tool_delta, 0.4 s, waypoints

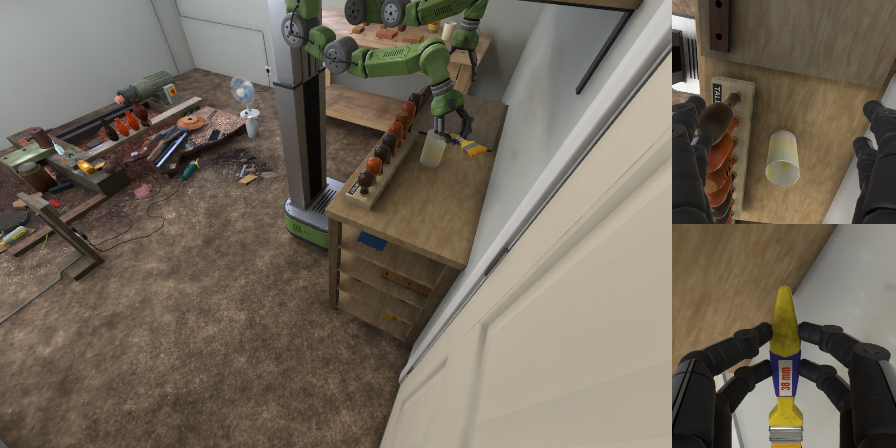R 399 490 817, 46 84 -29, 89 -44 15, 17, tips 19 -15 146, 18 18 146, -18 18 146, -18 -16 146. L 476 429 1184, -1 100 1, 94 1 -33, 126, tips 18 74 146, 18 -74 147, -18 -74 147, -18 74 147. Base. Camera 1514, 1 75 66, 100 -1 0

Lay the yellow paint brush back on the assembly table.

R494457522511510451485t500528484i500459475m500457472r501541473 L500500500500500500500t500500501i500499500m500500500r500500500 B500500500
